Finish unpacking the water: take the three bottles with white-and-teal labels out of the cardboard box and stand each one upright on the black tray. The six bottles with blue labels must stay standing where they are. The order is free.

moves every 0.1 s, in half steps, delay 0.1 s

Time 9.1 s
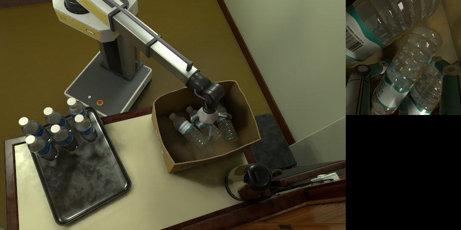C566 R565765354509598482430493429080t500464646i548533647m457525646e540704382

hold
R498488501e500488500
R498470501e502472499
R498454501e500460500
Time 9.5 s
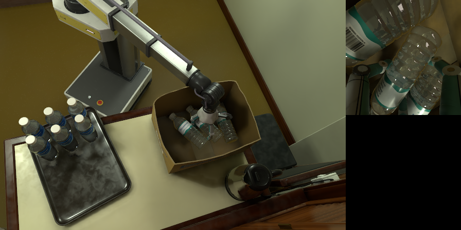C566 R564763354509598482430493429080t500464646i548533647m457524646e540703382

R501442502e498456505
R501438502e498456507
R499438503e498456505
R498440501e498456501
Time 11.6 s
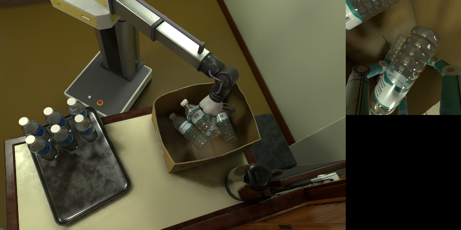C566 R553736347476589461443455431080t500463646i547533647m456523646e548681386

R463458475481496530500
R463454473482496532500
R461450474482498534500
R460450472482498534500
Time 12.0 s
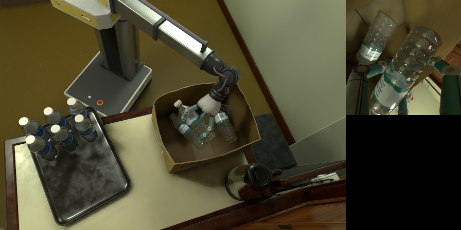C566 R545729341460577450456436437080t500463646i547533647m456523646e550681387

R455446469484496533500
R450444467487496534500
R447442466489498536500
R444444463492498537500
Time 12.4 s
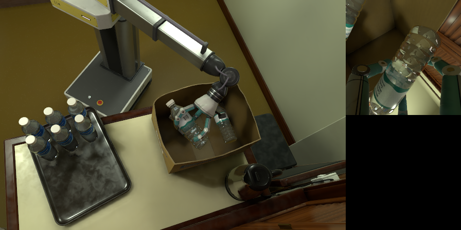C566 R534715333442555440479419445079t500463646i547533647m457522646e550681386

R437446461494496536500
R428448458498496537500
R424450453503498537500
R420458450507498536500
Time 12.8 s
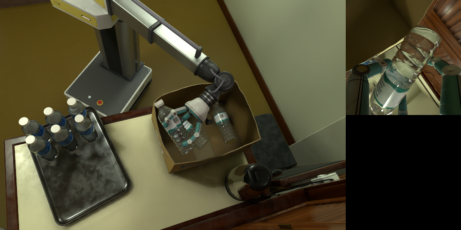C566 R520703324432536436504415448079t500463646i547533647m457522646e543681380

R416464449510498535500
R412470449516498533500
R411478447517500530500
R409482448520500527500
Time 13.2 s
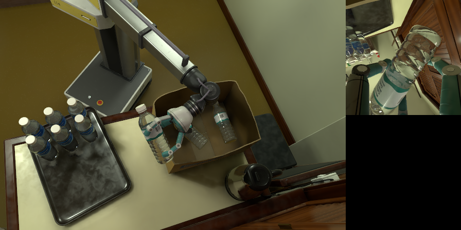C566 R502695313425523438526423441079t500463646i547533647m457522646e530681369

R408486450522498526500
R406490451523498523500
R406496451525500523500
R406496451526500520500
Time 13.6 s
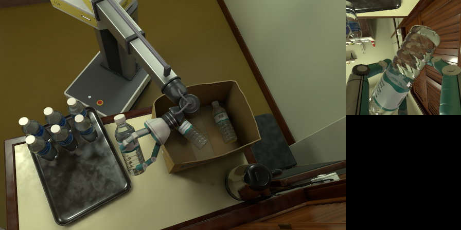C566 R481692301422517440540440430077t500463646i547533647m460520646e514682358

R407498453526498518500
R405500455528498518500
R405502455529498517500
R405504455529498517500
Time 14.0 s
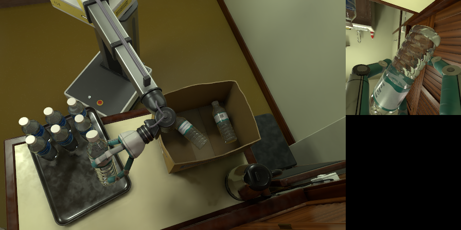C566 R461692290419517443548462421077t500463646i547533647m460520646e497682347

R403504456529498515500
R403504456529498515500
R406504457528498513500
R421504464524498513500
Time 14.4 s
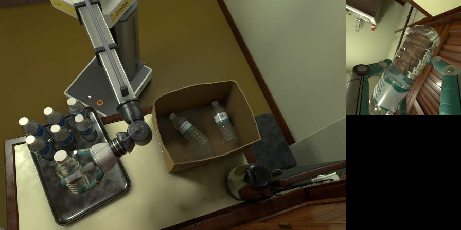C566 R440693280418519446552487416077t500463646i547533647m460520646e479682336

R439502473519498510500
R463502486511500507500
R483498493505500502500
hold
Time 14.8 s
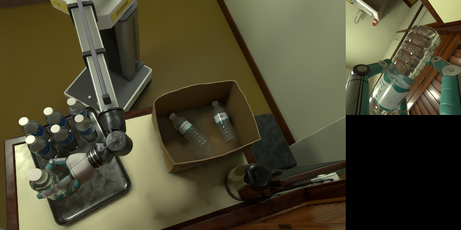C566 R426694274417520448553503416077t500463646i547533647m460520646e468682329

hold
hold
R501502502
R500508500e500510500
R498518501e500520500
